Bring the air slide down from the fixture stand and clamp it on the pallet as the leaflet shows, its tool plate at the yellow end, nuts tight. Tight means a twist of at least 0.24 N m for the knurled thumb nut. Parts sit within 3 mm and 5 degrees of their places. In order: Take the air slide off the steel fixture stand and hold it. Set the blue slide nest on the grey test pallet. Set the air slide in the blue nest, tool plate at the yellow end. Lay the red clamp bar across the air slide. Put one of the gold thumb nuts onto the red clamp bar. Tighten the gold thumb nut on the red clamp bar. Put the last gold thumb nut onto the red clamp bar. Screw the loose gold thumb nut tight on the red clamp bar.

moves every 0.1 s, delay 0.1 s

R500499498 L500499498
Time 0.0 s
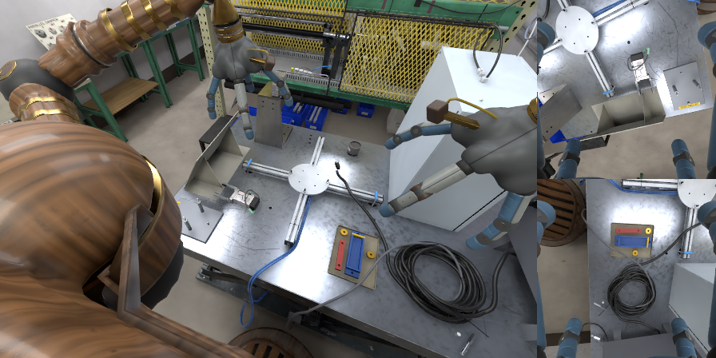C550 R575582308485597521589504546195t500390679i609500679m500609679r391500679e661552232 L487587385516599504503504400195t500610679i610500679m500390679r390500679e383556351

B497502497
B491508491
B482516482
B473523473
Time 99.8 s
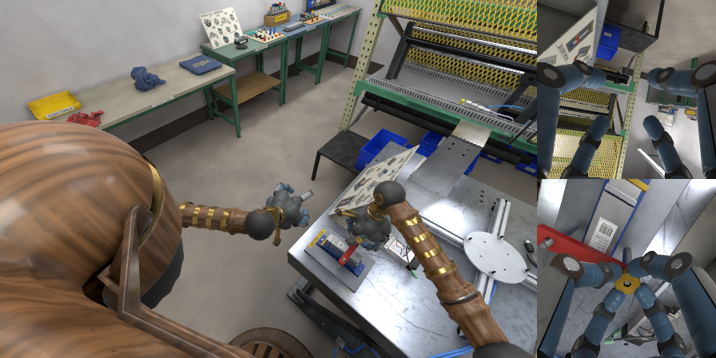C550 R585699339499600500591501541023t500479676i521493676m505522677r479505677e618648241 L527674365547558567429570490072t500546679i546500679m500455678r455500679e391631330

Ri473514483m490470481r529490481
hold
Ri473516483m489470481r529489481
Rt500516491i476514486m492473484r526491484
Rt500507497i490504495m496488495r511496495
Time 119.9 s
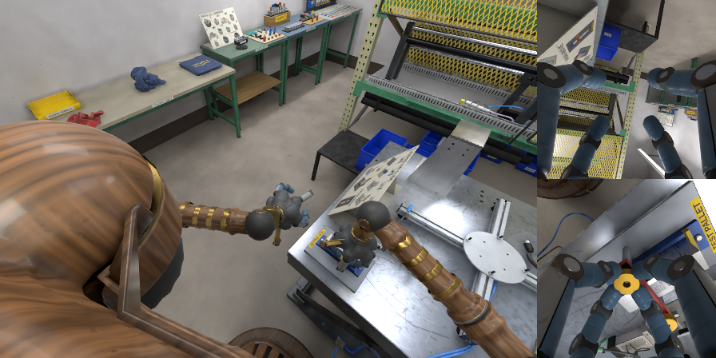C550 R568698321500600500574500568024t500478678i522500678m500522678r479500678e624646235 L527674365547558567429570490072t500546679i546500679m500455678r455500679e391631330

R500499499500552500500e471527490
R500499499500552499500
R500499499501552499500e468523493
R500499499501545499500t500508496i489501494m500489494r512500494
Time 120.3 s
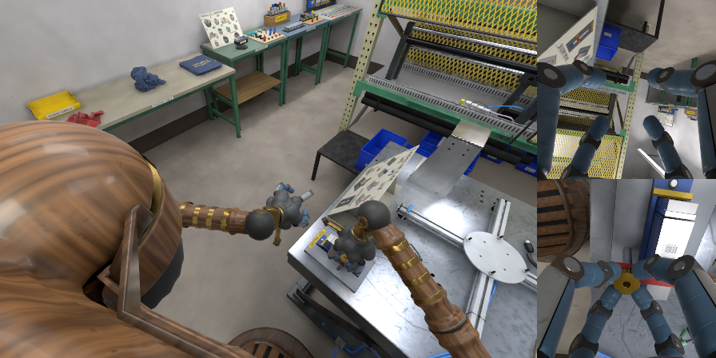C550 R568698321499600500600501495024t500478678i522500678m500522678r479500678e611658230 L527674365547558567429570490072t500546679i546500679m500455678r455500679e391631330

R500499499500526499500t500501499i498500499m500498499r502500499e490506500
R500498499500505499500t500499500i501500500m500501500r499500500e512491505
R501498499500485500500t500498500i501500500m500501500r499500500e524483507
R501498499500472500500t500498500i502500500m500501500r499500500
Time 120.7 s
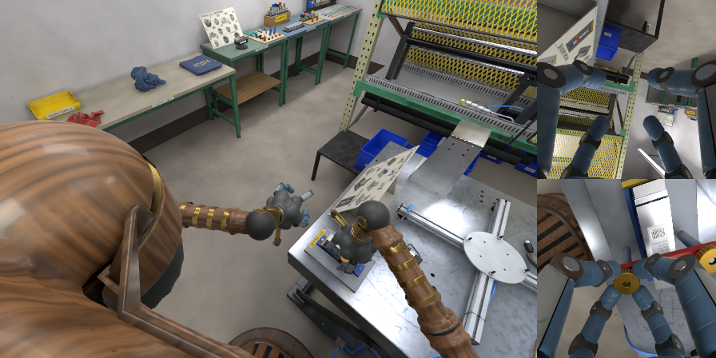C550 R568698321500600500598500481028t500476678i524500678m500524678r476499679e612657231 L527674365547558567429570490072t500546679i546500679m500455678r455500679e391631330

R500499499500466500500t500498500i502500500m500502500r498500500e523482508
R499499498500459501500t500497500i504500500m500504500r497500499
R500499498500452501500i503500500e528474510
R501499499500449501500r497501500
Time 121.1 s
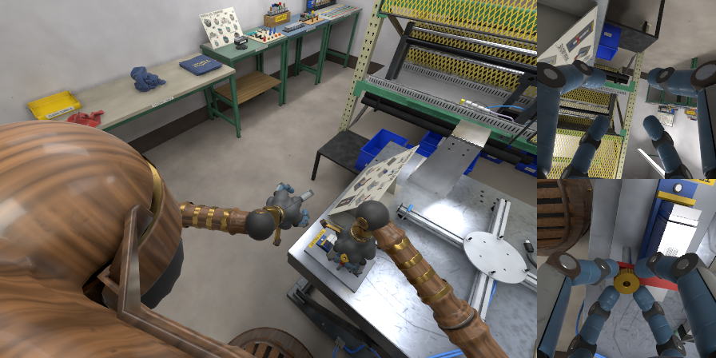C550 R568698321501600500591499541034t500473678i527500678m500527678r474499678e623648235 L527674365547558567429570490072t500546679i546500679m500455678r455500679e391631330

R501499499500448501500t500498500i502500500m500502500e527469513
R500499498500448501500r498501500
R500499498500448501500i502500501r498500501e522468514
R500499499500448501500m500501501
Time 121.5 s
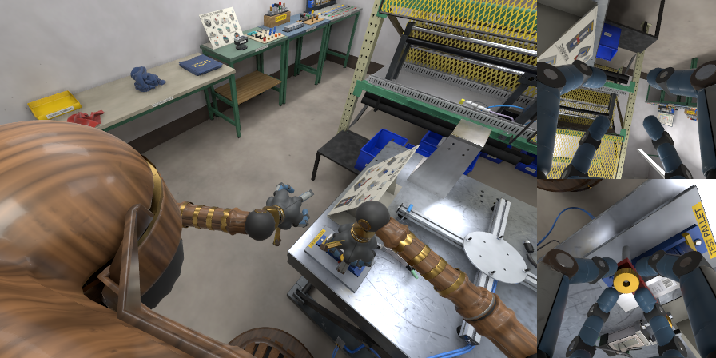C550 R568698321500600500535500594038t500471678i529500678m500529678r471500678e634634240 L527674365547558567429570490072t500546679i546500679m500455678r455500679e391631330

R501499499500448500500
R500499499500452500500e514471514
R500499499499456501500
R501499499499456501500e507482508
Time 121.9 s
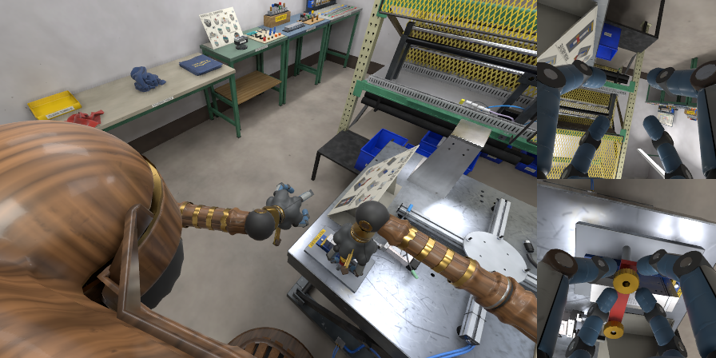C550 R568698321501600500462500593039t500471678i530500679m500530679r470500679e640621246 L527674365547558567429570490072t500546679i546500679m500455678r455500679e391631330

R500499499500453501500
R500499498500450500500
R500499498500448500500
R500499499500448501500e507472513
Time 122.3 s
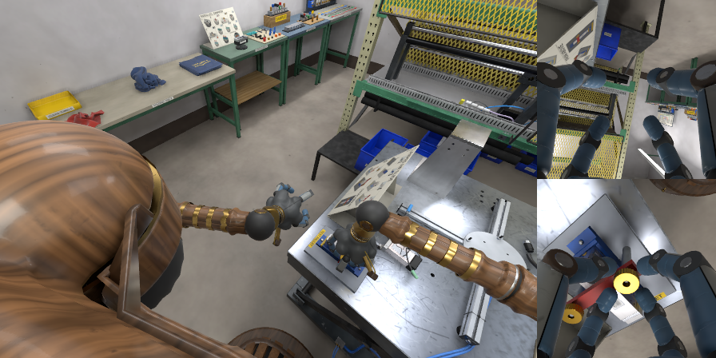C550 R568698321500600500409501542039t500471678i530500679m500530679r470500679e643612251 L527674365547558567429570490072t500546679i546500679m500455678r455500679e391631330

R500499499500450501500
R501498499500451500500
R500499498500451500500e503475512
R500499498500450501500
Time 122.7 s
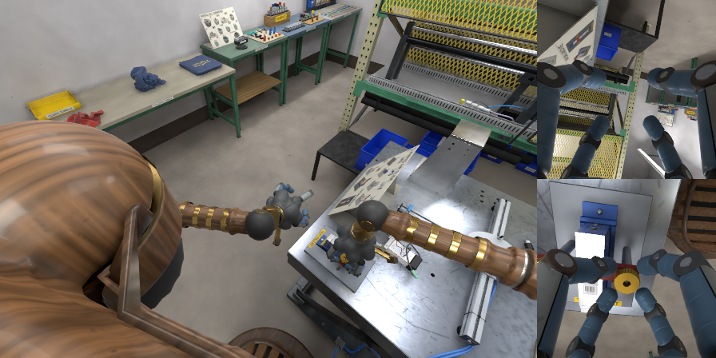C550 R568698321500600500405500467039t500471678i530500679m500530679r470500679e645600256 L527674365547558567429570490072t500546679i546500679m500455678r455500679e391631330

R500499499500450501500
R501499499500451500500e499477512
R501499499500451500500
R500499498500450500500
